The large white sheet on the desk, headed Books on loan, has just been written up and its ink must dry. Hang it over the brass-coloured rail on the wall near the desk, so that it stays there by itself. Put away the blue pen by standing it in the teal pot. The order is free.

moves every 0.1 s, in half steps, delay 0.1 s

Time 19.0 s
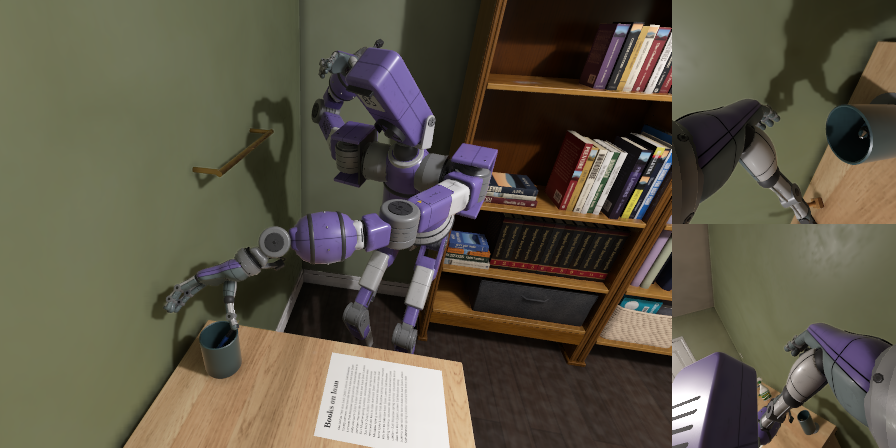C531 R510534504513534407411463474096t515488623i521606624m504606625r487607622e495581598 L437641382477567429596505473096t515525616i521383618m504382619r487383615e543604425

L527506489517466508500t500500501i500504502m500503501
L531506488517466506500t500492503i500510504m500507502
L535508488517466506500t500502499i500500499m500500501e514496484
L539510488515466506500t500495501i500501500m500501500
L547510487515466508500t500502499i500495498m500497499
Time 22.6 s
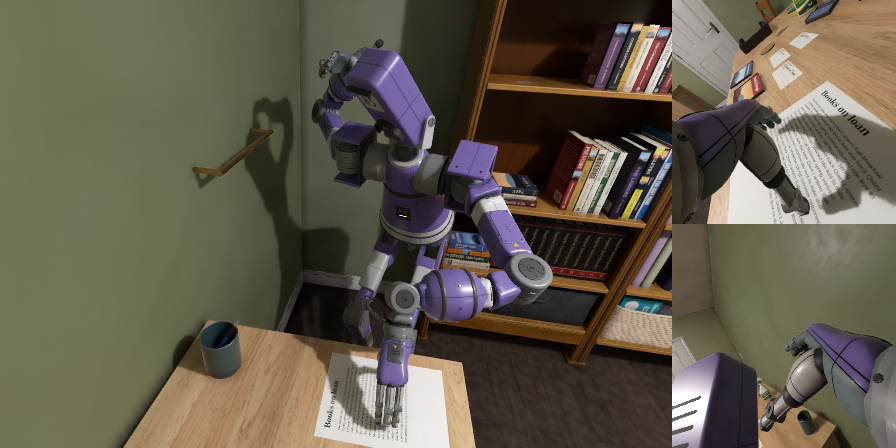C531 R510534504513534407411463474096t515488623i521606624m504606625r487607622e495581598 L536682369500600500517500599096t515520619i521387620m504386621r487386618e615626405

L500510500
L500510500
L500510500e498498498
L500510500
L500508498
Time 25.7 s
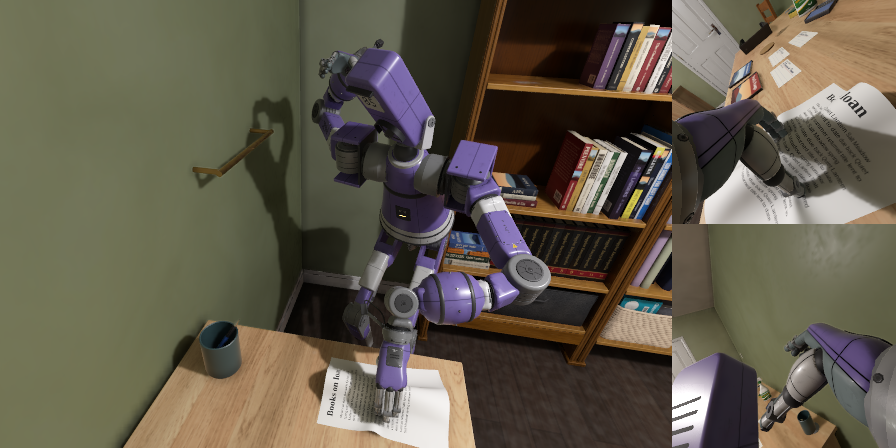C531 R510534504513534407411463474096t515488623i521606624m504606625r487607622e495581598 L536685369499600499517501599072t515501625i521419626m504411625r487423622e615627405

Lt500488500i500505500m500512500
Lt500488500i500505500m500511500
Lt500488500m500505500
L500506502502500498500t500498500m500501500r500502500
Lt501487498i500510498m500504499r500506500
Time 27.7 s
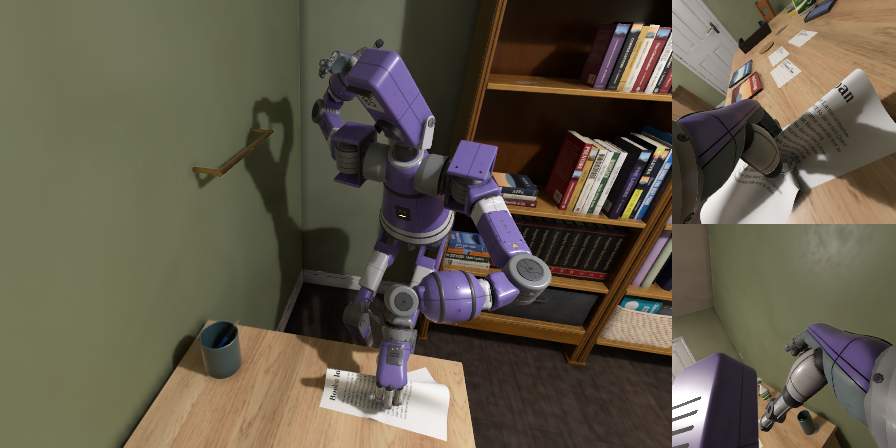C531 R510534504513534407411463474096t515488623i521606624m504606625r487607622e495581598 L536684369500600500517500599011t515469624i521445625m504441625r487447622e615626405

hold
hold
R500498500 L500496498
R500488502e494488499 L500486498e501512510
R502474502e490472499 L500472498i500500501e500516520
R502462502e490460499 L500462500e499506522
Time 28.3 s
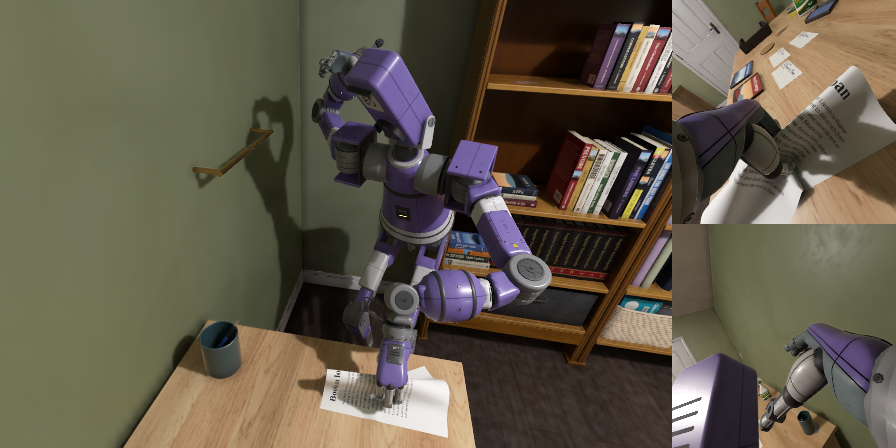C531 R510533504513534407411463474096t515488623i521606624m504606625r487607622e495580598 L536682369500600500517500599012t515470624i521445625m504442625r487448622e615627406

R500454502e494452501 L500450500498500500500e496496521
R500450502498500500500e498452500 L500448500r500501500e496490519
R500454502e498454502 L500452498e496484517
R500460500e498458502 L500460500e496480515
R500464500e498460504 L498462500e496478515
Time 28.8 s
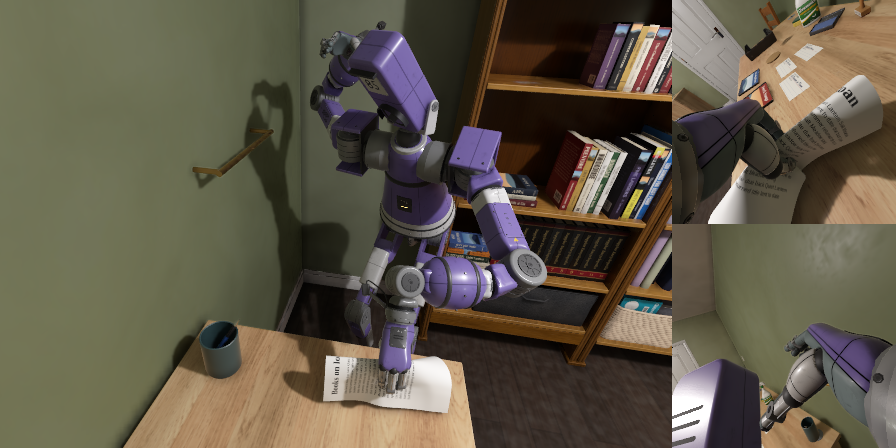C531 R511521504513533406411462475096t515488623i521606624m504606625r487607622e494568598 L536669369500600499517501599012t515470624i521445626m504442625r487449622e614626411

R502462502e498458504 L498460500e496476515
R500460502e498456504 L500460500e496476517
R500456500e501454506 L500456500e496474517
R500460500e501456506 L500460500e494474517
R500460500e501456506 L500460500e494474519
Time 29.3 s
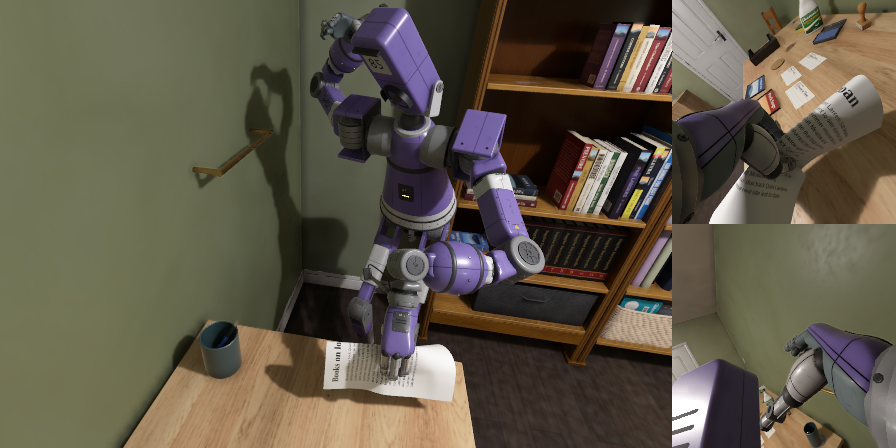C531 R511510505513533406411463475096t515488623i521606624m504606625r487607622e493556599 L536658369500600499517501599012t515470624i521445626m504442625r487449622e612619415

R500462500e499456506 L500464500e492476521
R500462498e499454508 L500464500e491478525
R498468496e497456508 L500472502e489478529
R495482494502500500500e495464507 Le489488531
R495496494e494482503 L500504504502500500500e491504523
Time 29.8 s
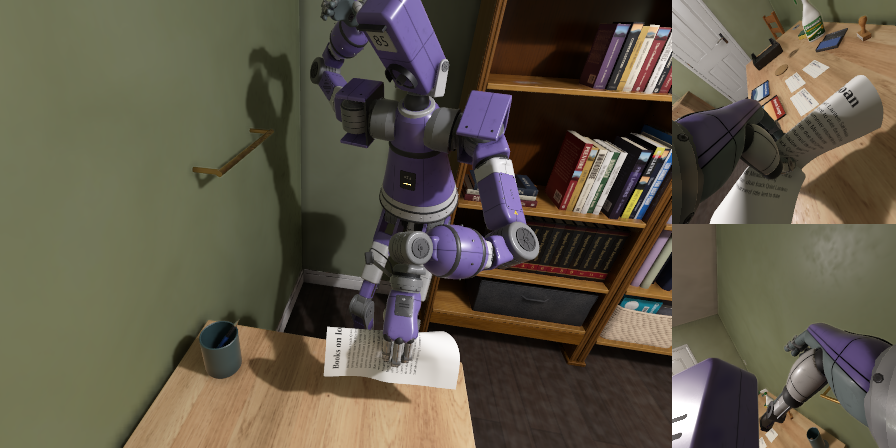C531 R511500504513533406411462475096t515488623i521606624m504606625r487607622e493544601 L536648369500600499517501599012t515470624i521445626m504442625r487449622e610613421

R498502496e498496498 L502508502e495510511
Re500500498
hold
hold
hold
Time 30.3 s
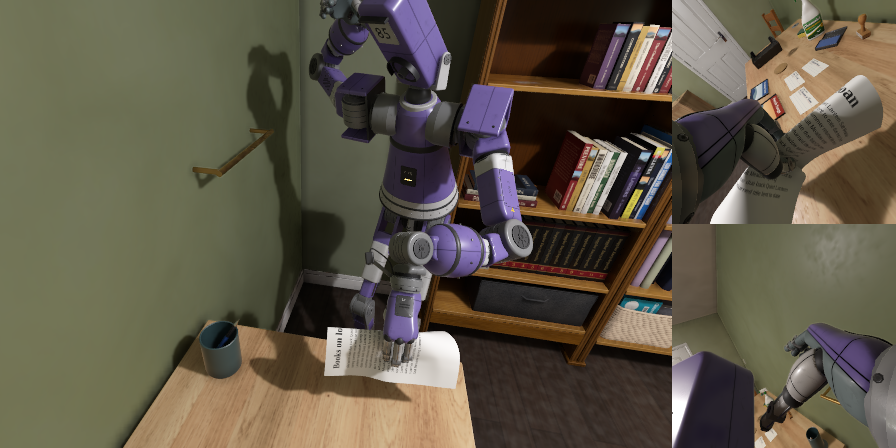C531 R510499504513534407411463474096t515488623i521606624m504606625r487607622e492542601 L536649369500600500517500599012t515470624i521445626m504442625r487449622e608613424

Lm500501501
Li500499500m500500501r500498500
Lt500501500i500495500m500496500r500492500
L500498500t500501501i500491500m500493500r500486500
Li500492500r500489500
Li500495500r500493500
hold
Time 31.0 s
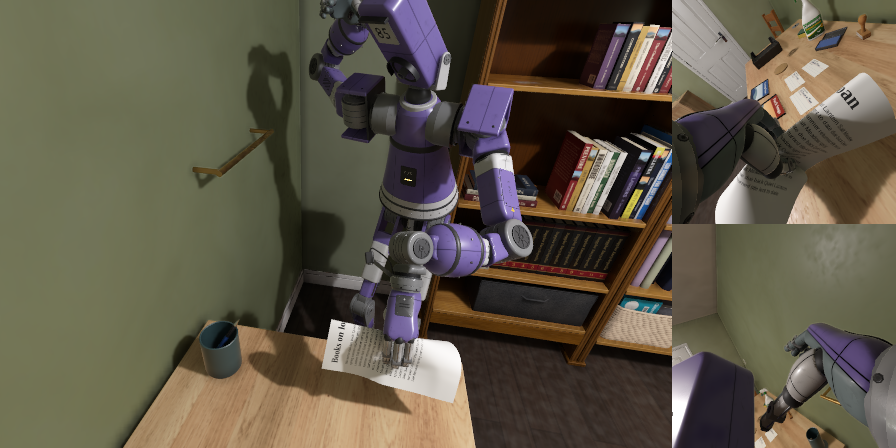C531 R510499504513534407411463474096t515488623i521606624m504606625r487607622e492542601 L536649369500600500517500599020t515471625i521437626m504436625r487437622e608613424

hold
hold
hold
hold
hold
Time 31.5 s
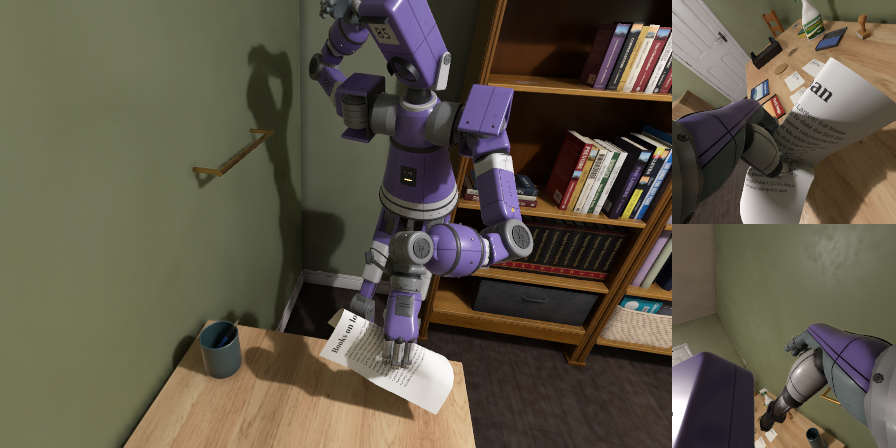C531 R510499504513534407411463474096t515488623i521606624m504606625r487607622e492542601 L536649369500600500517500599021t515471625i521435626m504435626r487434622e608613424

hold
hold
hold
hold
hold
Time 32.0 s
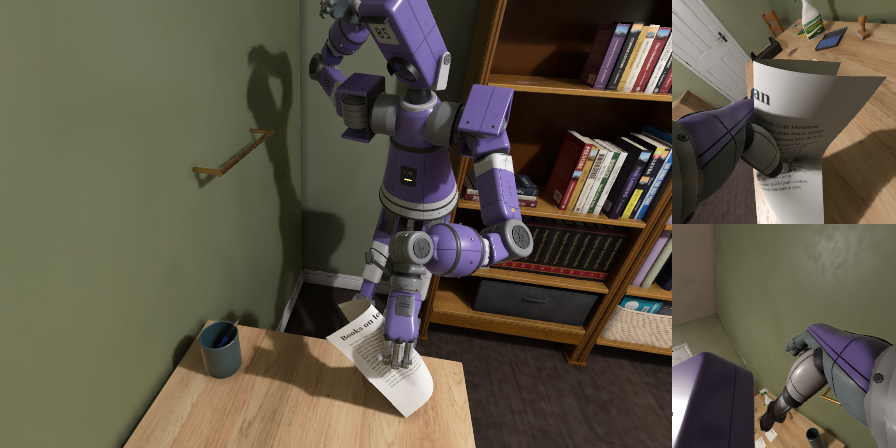C531 R510499504513534407411463474096t515488623i521606624m504606625r487607622e492542601 L536649369500600500517500599021t515471625i521435626m504435626r487434622e608613424

hold
L498500500
L490506501
L482514504
L476518505
L472520505
L468524506
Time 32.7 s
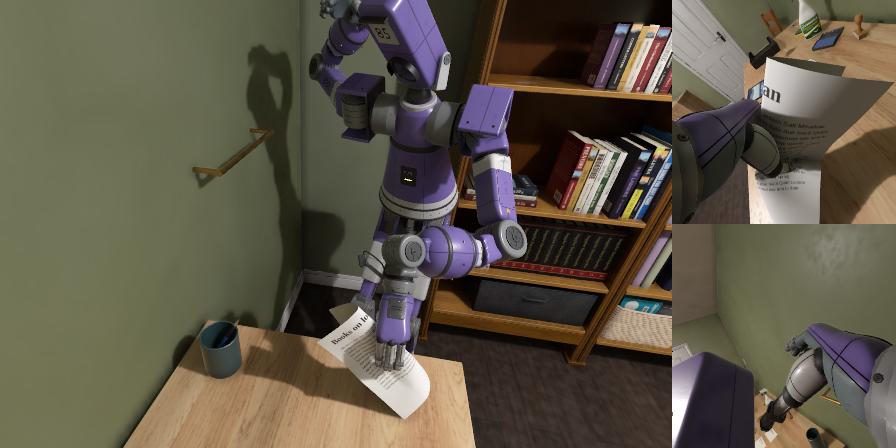C531 R510499504513534407411463474096t515488623i521606624m504606625r487607622e492542601 L532652370500600500517500599021t515471625i521435626m504435626r487434622e605614424

L462526506
L460528507
L462530506
L465534508
L469536508
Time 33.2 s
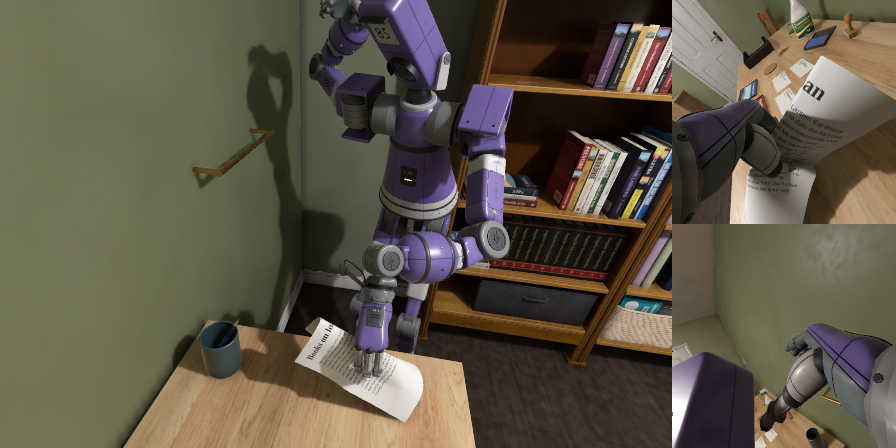C531 R510499504513534407411463474096t515488623i521606624m504606625r487607622e492542601 L522659371500600500517500599021t515471625i521435626m504435626r487434622e596615427

L470536505
L472536503
L476536505
L480536504
L486534504
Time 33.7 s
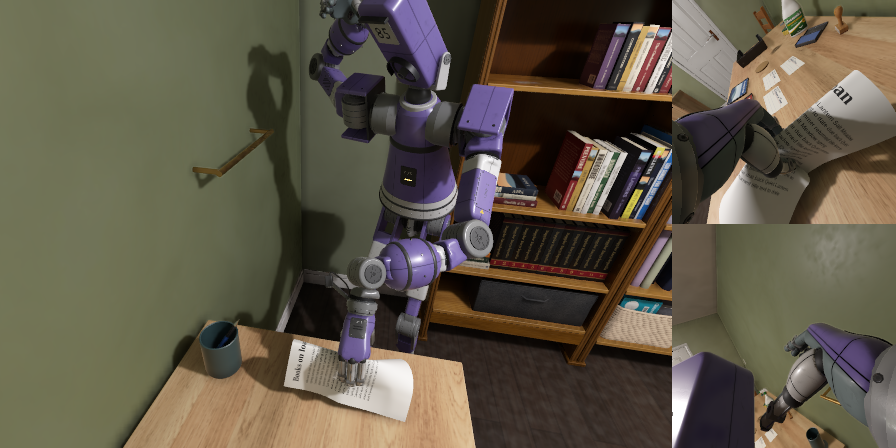C531 R510499504513534407411463474096t515488623i521606624m504606625r487607622e492542601 L515669373500600500517500599021t515471625i521435626m504435626r487434622e588617430

L490530501
L494526501
L496520500
L498512502
hold
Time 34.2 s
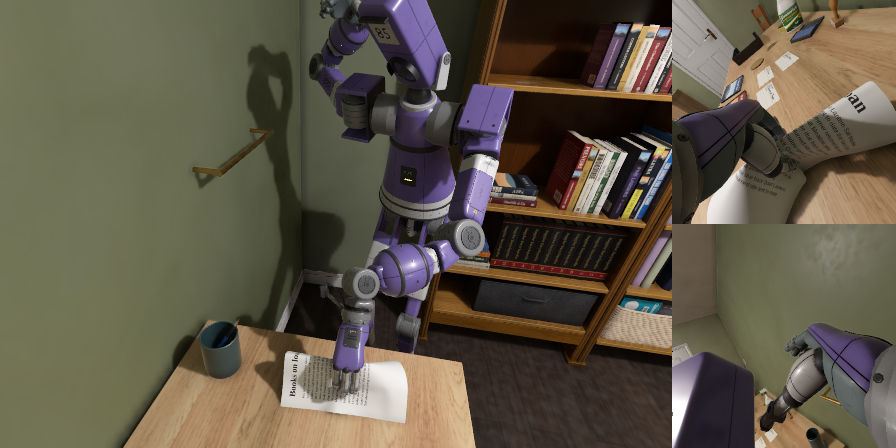C531 R510499504513534407411463474096t515488623i521606624m504606625r487607622e492542601 L513676373500600500517500599021t515471625i521435626m504435626r487434622e584617432

L500500500
hold
Lt500501500i500499500m500498500r500499500
Lt500507500i500493500m500493500r500493500
Lt500510500i500489500m500489500r500490500
hold
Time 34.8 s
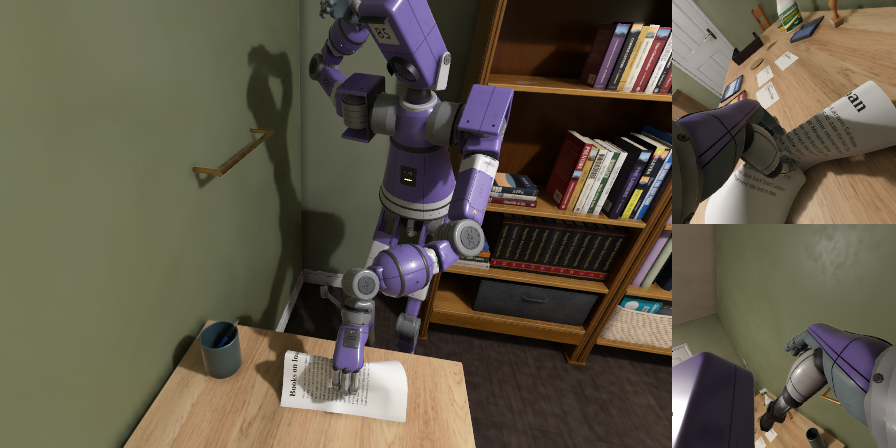C531 R510499504513534407411463474096t515488623i521606624m504606625r487607622e492542601 L512676373500600500517500599025t515473625i521433626m504433626r487432622e584617432

hold
hold
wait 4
Lt500505500i500496500m500496500r500495500
Lt500510500i500491500m500491500r500490500
Lt500515500i500486500m500486500r500485500
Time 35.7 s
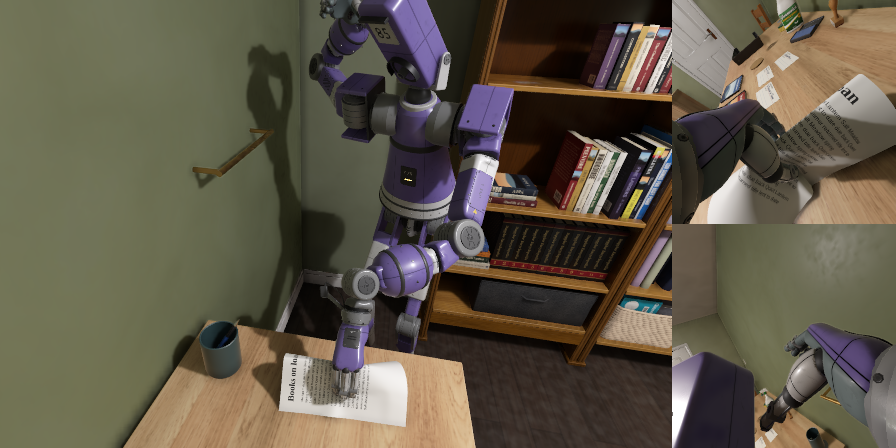C531 R510499504513534407411463474096t515488623i521606624m504606625r487607622e492542601 L512676373500600500517500599043t515482625i521424626m504424626r487424622e584617432

Lt500513500i500488500m500488500r500488500
hold
hold
hold
hold
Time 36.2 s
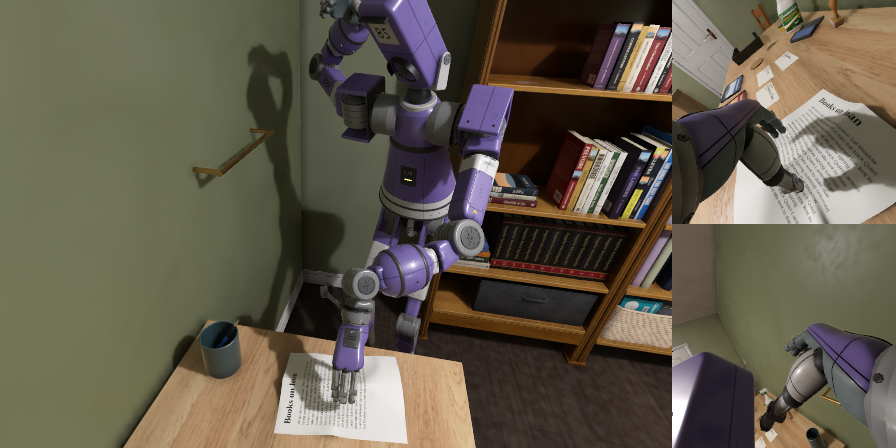C531 R510499504513534407411463474096t515488623i521606624m504606625r487607622e492542601 L512676373500600500517500599075t515499625i521408626m504408626r487408622e584617432

hold
L502508500500496500500t500507500i500493500m500493500r500492500
L504516500500490500500t500512499i500488499m500487500r500487500
L506518499500490500500t500514497i500486497m500485498r500487498
L506518499500490500500i500491497m500490498r500491498
L506518499500490500500t500505498
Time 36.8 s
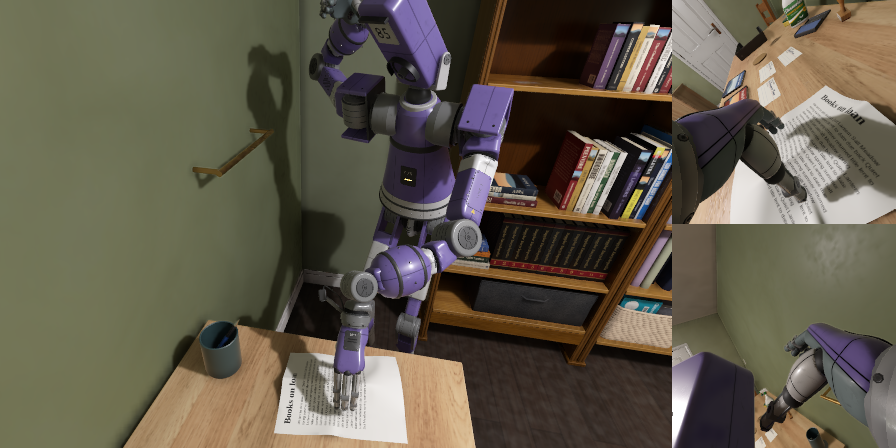C531 R510499504513534407411463474096t515488623i521606624m504606625r487607622e492542601 L513679373500600500512500599096t515510624i521396625m504396625r487395622e582618433

L504516500500492500500
L502510500500494500500
hold
hold
hold
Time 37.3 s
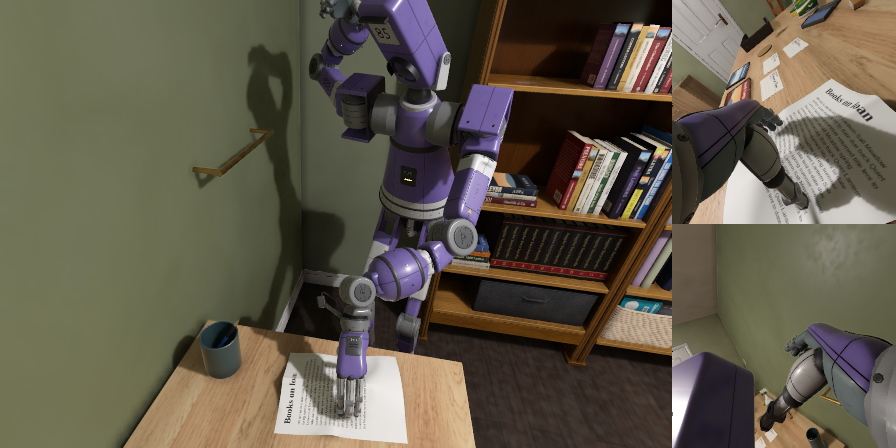C531 R510499504513534407411463474096t515488623i521606624m504606625r487607622e492542601 L514682373500600500505500600096t515515622i521392623m504391624r487391620e580618434

L500504498
L500508498
L500510500
L500510500
L500508500
L500508500
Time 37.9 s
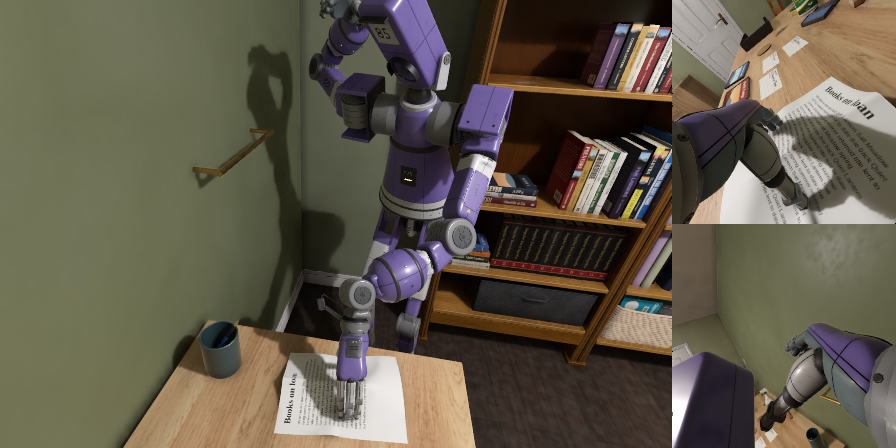C531 R510499504513534407411463474096t515488623i521606624m504606625r487607622e492542601 L514684373500600500505500600096t515515622i521392623m504391624r487391620e579618434

L500508500
L500508500
L500508500
L500500500
hold
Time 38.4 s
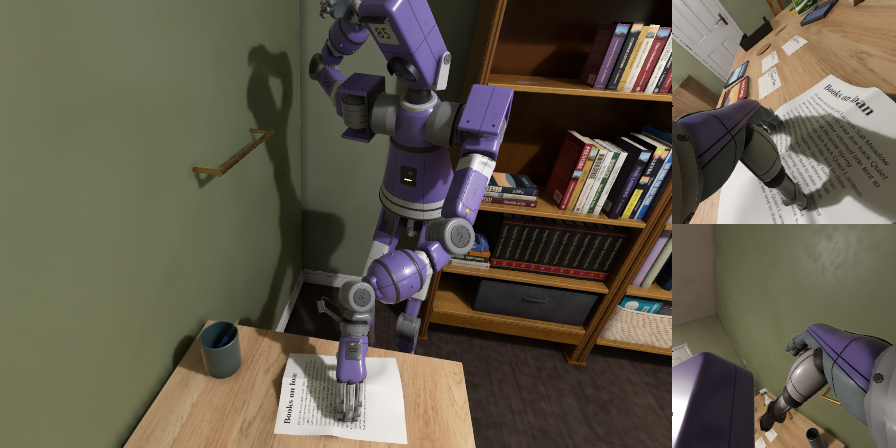C531 R510499504513533407411463474096t515488623i521606624m504606625r487607622e492542601 L514686372500600499505501600096t515515622i521392623m504391624r487391620e579618435

hold
hold
hold
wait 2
L500502502
hold
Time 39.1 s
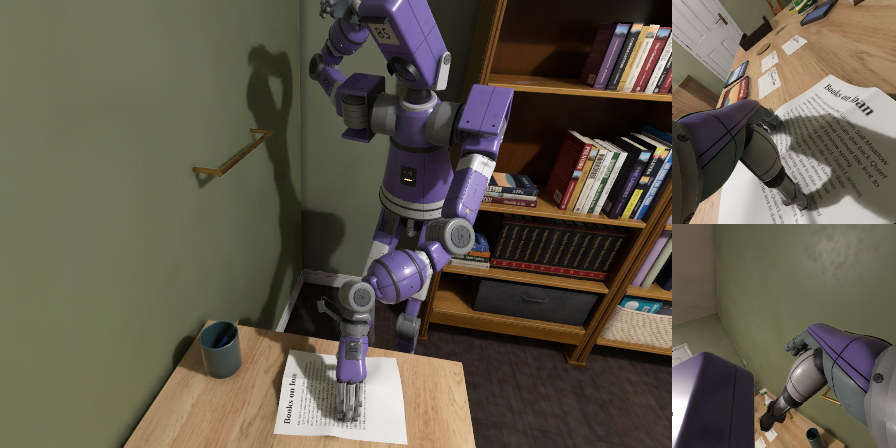C531 R510499504513534407411463474096t515488623i521606624m504606625r487607622e492542601 L514685372500600500505500600096t515515622i521392623m504391624r487391620e579618435

L500504500
Lt500499501m500501501
L500504500t500493503i500506503m500507502r501506501
Lt500488503i500511503m500512502r501511501
Lt500488502i500511502m500512501
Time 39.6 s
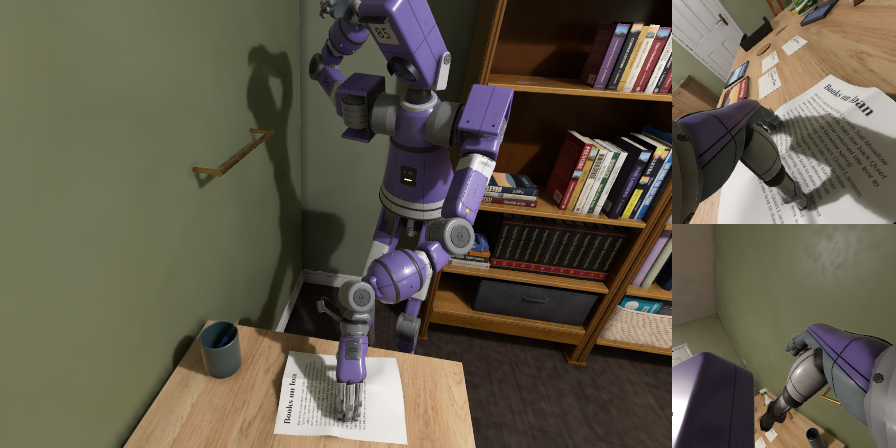C531 R510499504513533407411463474096t515488623i521606624m504606625r487607622e492542601 L514686372500600499505501600096t515515622i521392623m504391624r487391620e579618435

Lt500490501i500510501r500510500
Lt500489500i500507499m500511500r500512500
L502506502t500488500i500510500m500513501r500513500
Lt500488500i500510500m500513501r500513500
Lt500488500i500511500m500513501r500512500
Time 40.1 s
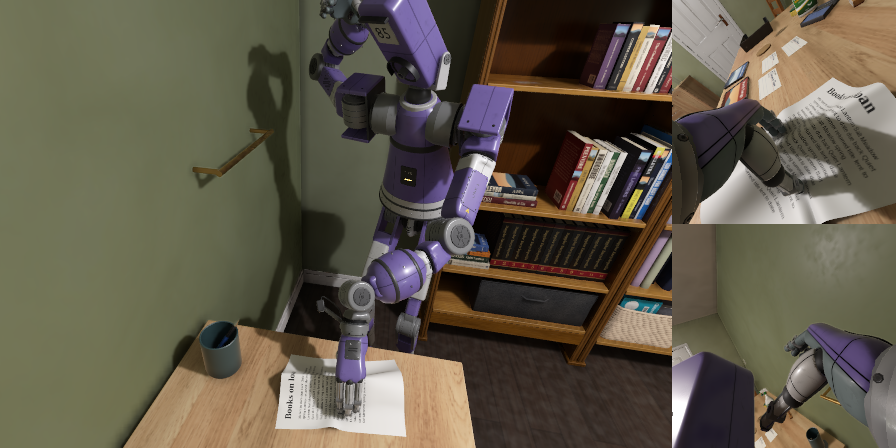C531 R510499504513534407411463474096t515488623i521606624m504606625r487607622e492542601 L514685372500600499505501600079t515500624i521407626m504404625r488410621e579618435

L502506502t500489500i500510500m500512500r500505500
Lt501490500i500510500m500512500r500505500
L502504502i500503500m500502500r499500500
Lt502482497i500510498m500504499r500503500
Lt502472493i500517497m500508498r500504500
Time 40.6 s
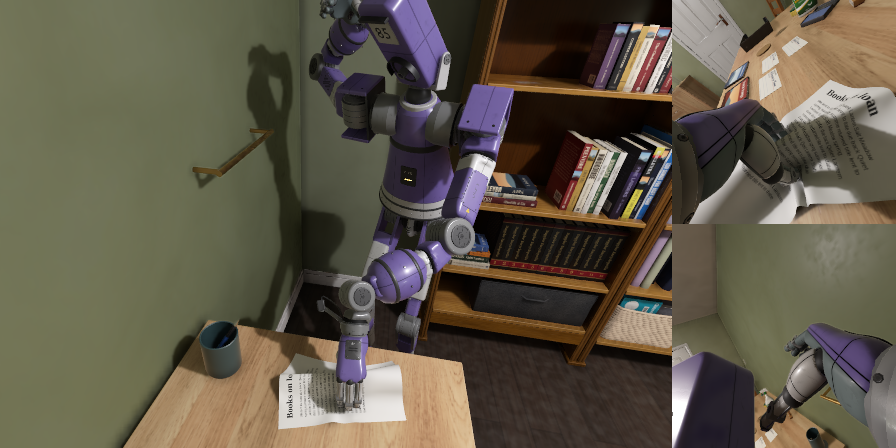C531 R510499504513534407411463474096t515488623i521606624m504606625r487607622e492542601 L514685372500600499505501600048t515484624i521421626m504421625r488423621e579618435

Lt502475493i500517497m500509498r500505500
Lt501487497m500508499r500506500
Lt499501502i500503500r500508500
Lt499508504i500499501m500503501r500507500
Lt499508503r500506500
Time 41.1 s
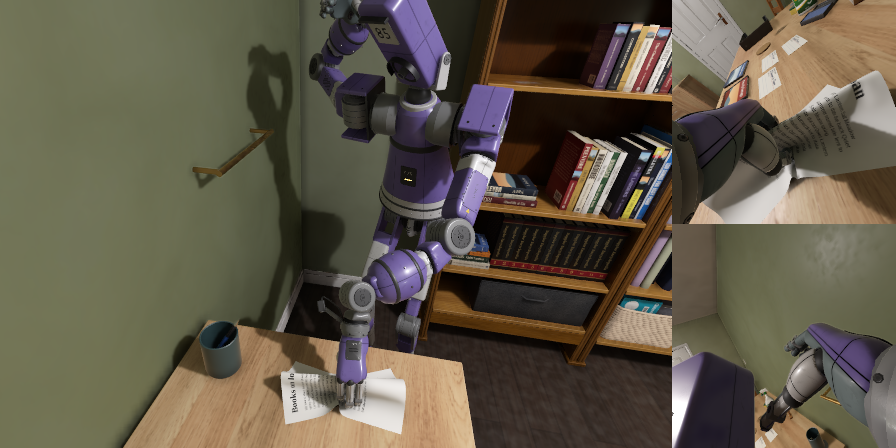C531 R510499504513534407411463474096t515488623i521606624m504606625r487607622e492542601 L514686373500600500505500600007t517457619i521439623m504432623r488431621e579618435

Lt499507502i500498501m500501501r500504500
L500500500
Lt500505502i500497501m500500501r500499500
L500496500t500507502i500495501m500499501r500495500
L500490500t500508501i500495501m500498500r500494500
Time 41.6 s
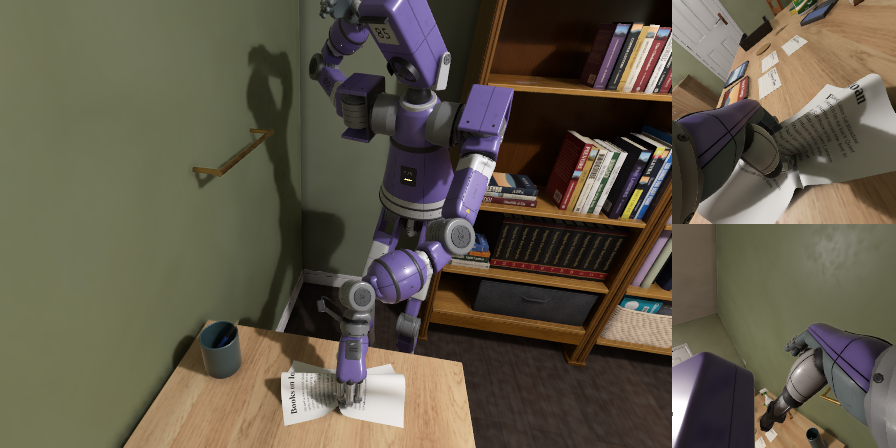C531 R510499504513534407411463474096t515488623i521606624m504606625r487607622e492542601 L514685373500600500505500600018t515467623i521437624m504433625r488437621e579618435

L500484500t499506501m500499500
L500476500
L500466500t500501500
L500458500
L500454500
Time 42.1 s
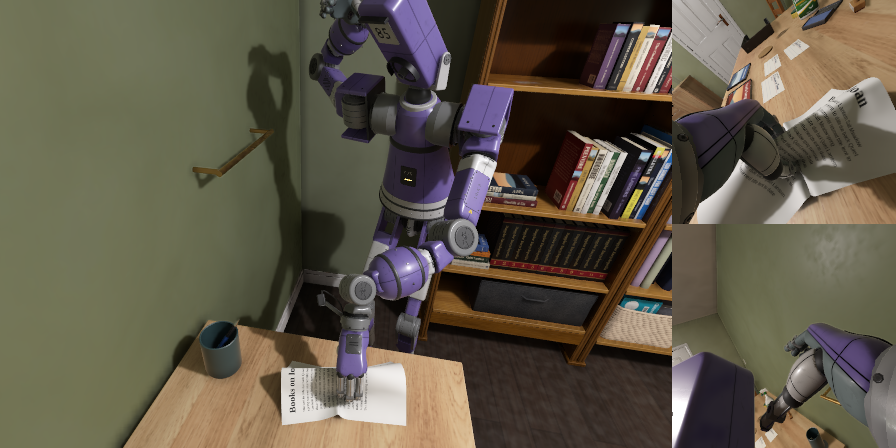C531 R510499504513534407411463474096t515488623i521606624m504606625r487607622e492542601 L514680373500600500505500600029t515476625i521432625m504431625r488431621e581618434

L500450500
L500454500
L500460500
L500470500
L500478498
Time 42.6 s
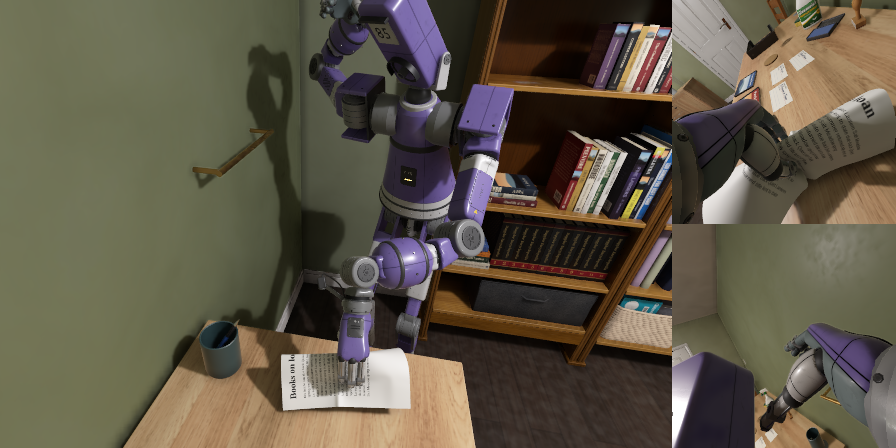C531 R510499504513533407411463474096t515488623i521606624m504606625r487607622e492542601 L514668373500600500505500600029t515476624i521432625m504431625r488431621e584617432

L500488500
L500494500
hold
hold
hold
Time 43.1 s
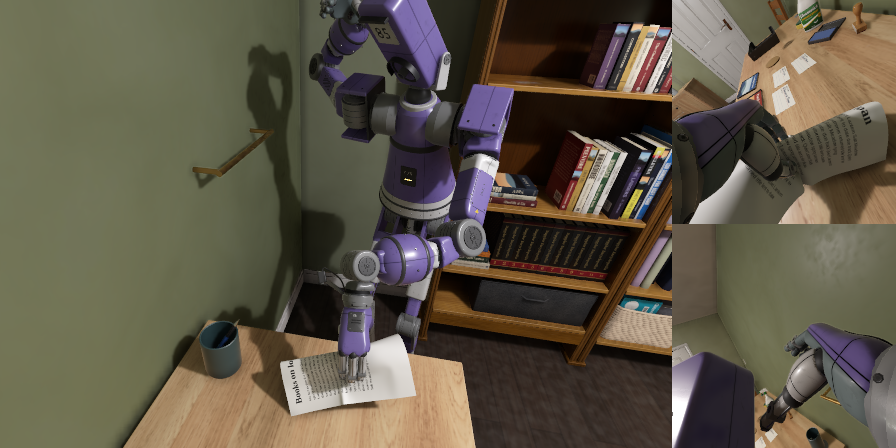C531 R510499504513534407411463474096t515488623i521606624m504606625r487607622e492542601 L514664373500600500505500600029t515476624i521432625m504431625r488431621e584616431

hold
L500494500t500499500r500503500
L500488500t501492498i500504499m500502499r500506500
L500474500t501485497i500507499m500504499
L500462500t501483496i500509498m500505499
L500452500t501489497r500502500e506486483
L502446500t500498500m500502500r500503500
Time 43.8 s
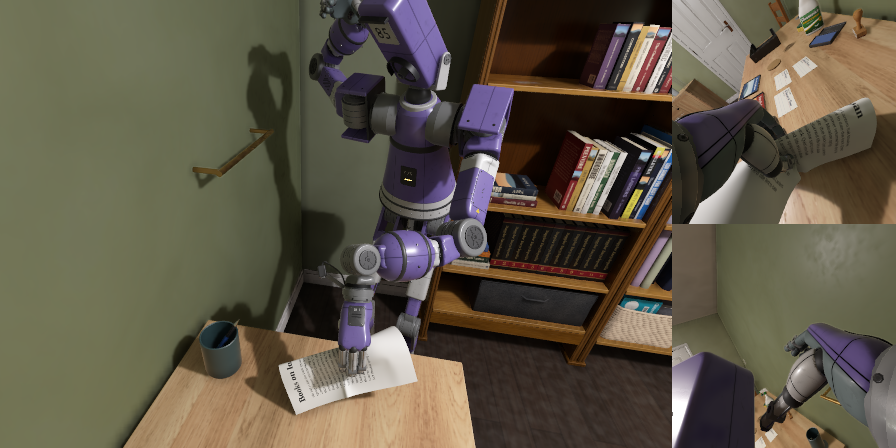C531 R510499504513534407411463474096t515488623i521606624m504606625r487607622e492542601 L514659373500600500505500600011t516463622i521438624m504435624r488437621e584616430

L502444500t499504502i500500501r500503500
L500446500t499506502i500498501
L500458500t499505502i500498501m500501501r500502500
L500470500r500502500
L500482500t500503501
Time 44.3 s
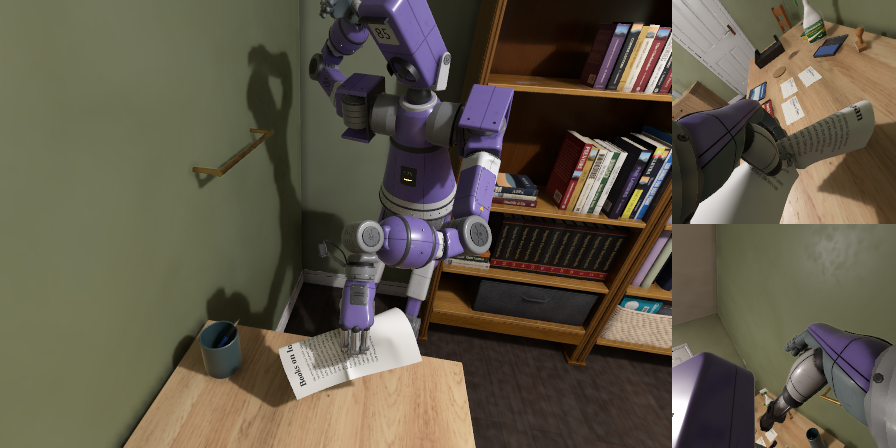C531 R510499504513533407411463474096t515488623i521606624m504606625r487607622e492542601 L514646373500600500505500600010t515463622i521440624m504437624r488440621e584612426

Lr500502500
hold
hold
hold
Lt500501500
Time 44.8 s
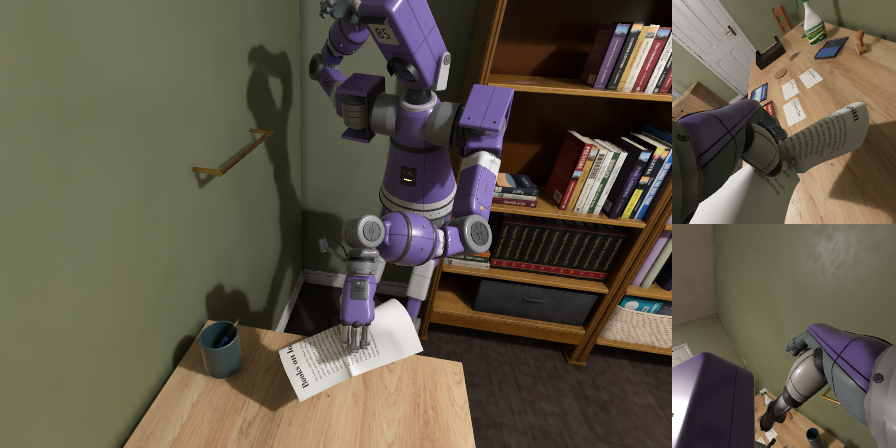C531 R510499504513534407411463474096t515488623i521606624m504606625r487607622e492542601 L514643373500600500505500600013t515467624i521439625m504438625r488443621e584611426

hold
hold
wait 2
L493494511497506508500
L487488524492512515500
L482482532488514521500
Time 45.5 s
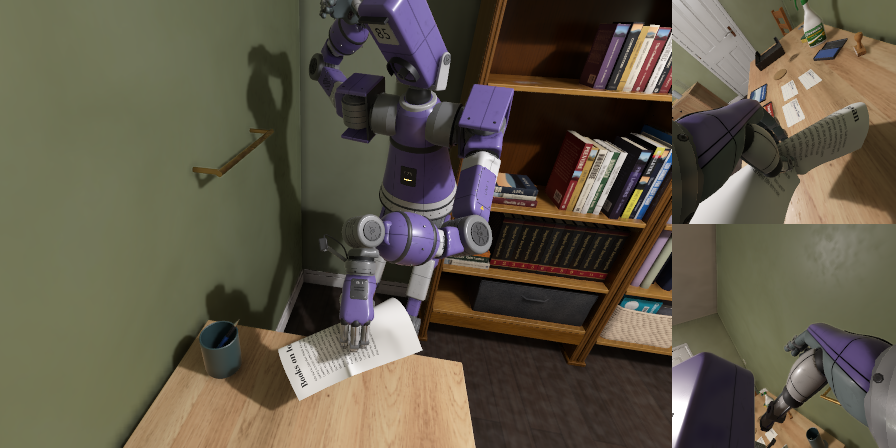C531 R510499504513534407411463474096t515488623i521606624m504606625r487607622e492542601 L514643373500600500506500600014t515468624i521439625m504438625r488443621e585612426

L478476541487518526500
L477474545487520528500
L477474545487520528500
L477472547485522528500e538518514
L477470547485524526500
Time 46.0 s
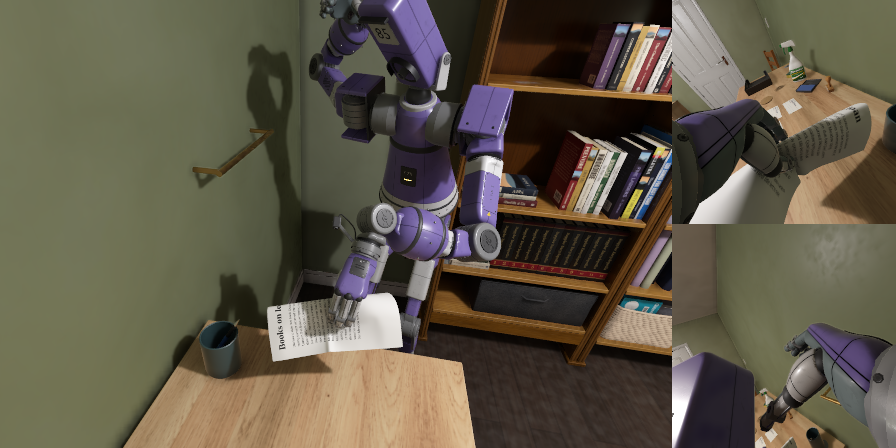C531 R510499504513534407411463474096t515488623i521606624m504606625r487607622e492542601 L507636384474596489522516596014t515468624i521439625m504438625r488443621e594619430

L477468547487524524500
L477466549487524524500
L478464551487526524500
L478462551487526524500
L480460551486528522500
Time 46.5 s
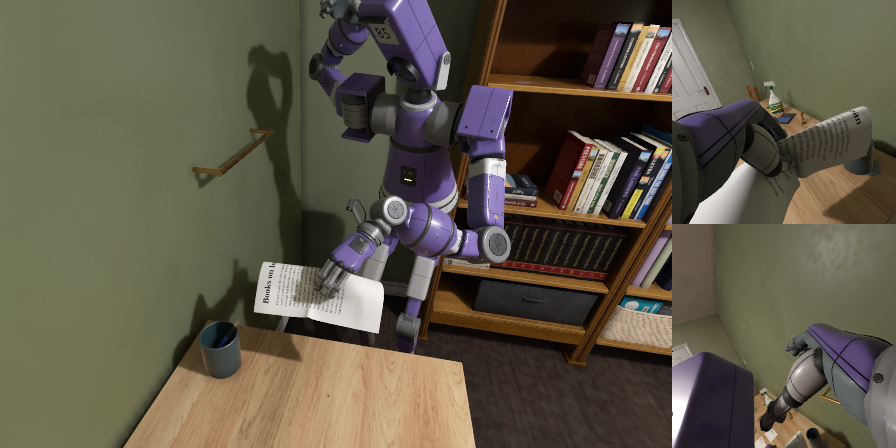C531 R510499504513534407411463474096t515488623i521606624m504606625r487607622e492542601 L500626397450586485537536586014t515468624i521439625m504438625r488443621e603623434

L480456551486528520500
L480454553486528518500e517494492
L480452555486530518500e515488486
L482448556488532515500
L482444556487532514500
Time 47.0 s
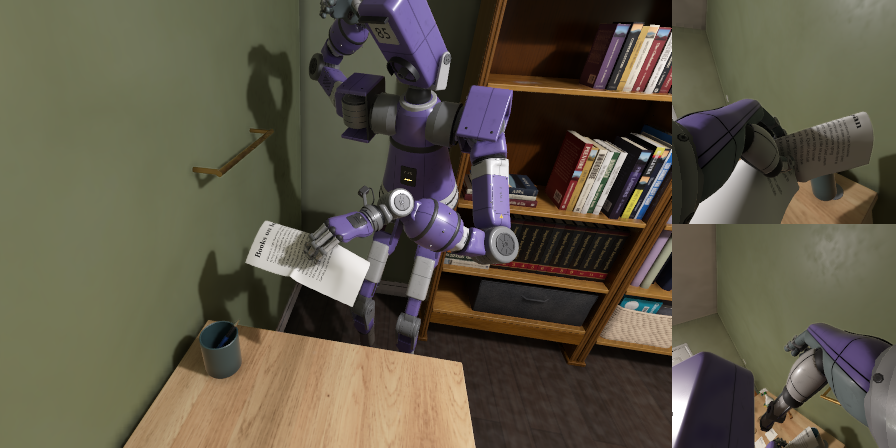C531 R510499504513534407411463474096t515488623i521606624m504606625r487607622e492542601 L493614412433573490549554568014t515468624i521439625m504438625r488443621e607622433

L482442556487532512500
L481438559489534511500
L481434561489536509500
L483432562489536507500
L483430564490536503500
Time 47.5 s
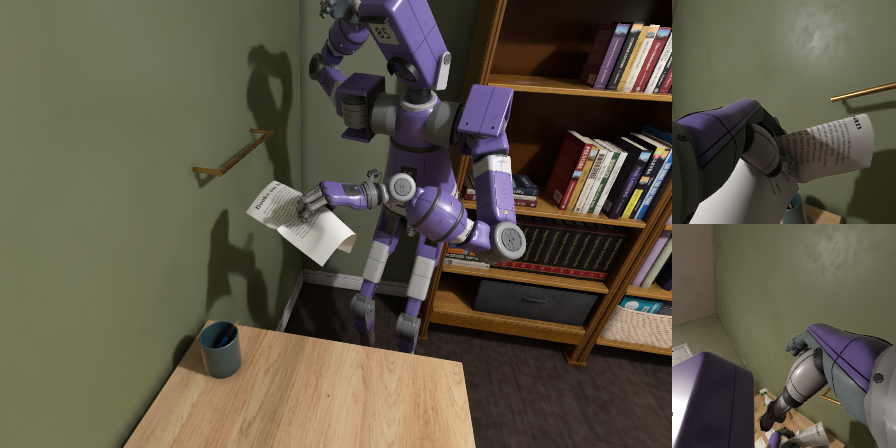C531 R510499504513534407411463474096t515488623i521606624m504606625r487607622e492542601 L488599426425566503559566547014t515468624i521439625m504438625r488443621e606615426

L481428565490536501500e470424447
L479426567490538499500
L479426567492536497500
L475424567491536495500
L474424569491536493500
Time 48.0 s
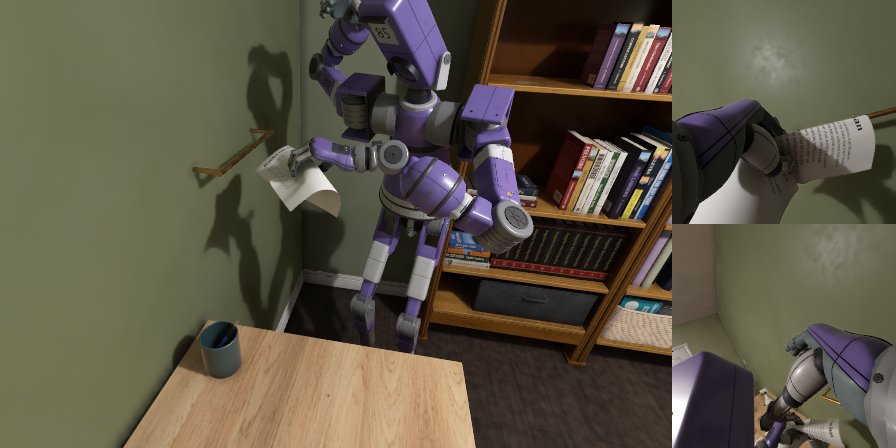C531 R510499504513534407411463474096t515488623i521606624m504606625r487607622e492542601 L483578447429566523570570515014t515468624i521439625m504438625r488443621e597595413

L470426572491534489500
L466430574490532487500
L460430575488530483500
L456432575488528481500
L451438578486526480500
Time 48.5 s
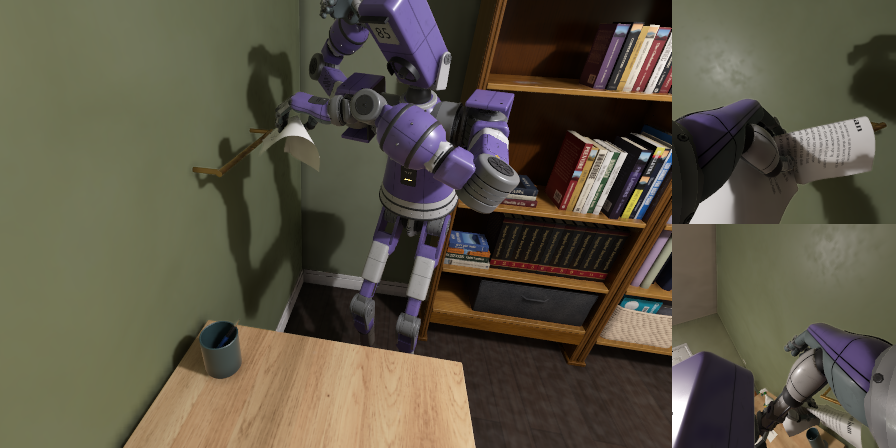C531 R510499504513534407411463474096t515488623i521606624m504606625r487607622e492542601 L474559466446576536578561485014t515468624i521439625m504438625r488443621e578567410

L447448579483524478500
L441474567485518478500e419420568
L439500551488512479500e433430568
L453516528492506485500e459456549
L467524512497502490500e475476531
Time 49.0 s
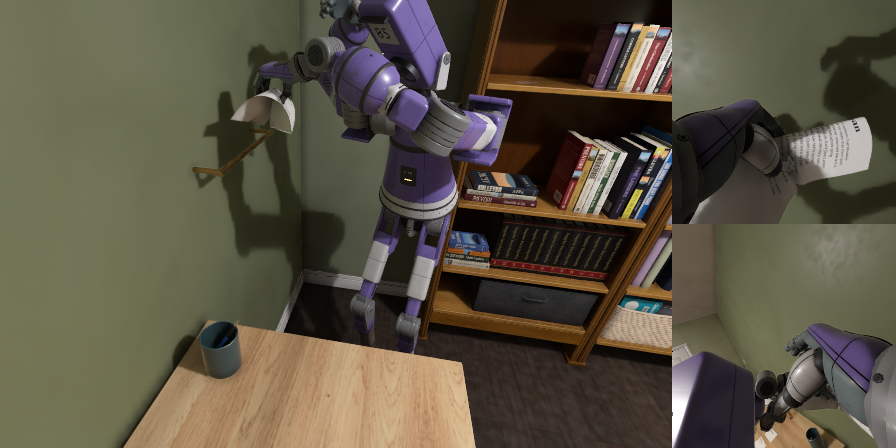C531 R510499504513534407411463474096t515488623i521606624m504606625r487607622e492542601 L460550485471590533583541463014t515468624i521439625m504438625r488443621e555545426

L482516502500498496500
hold
hold
hold
hold
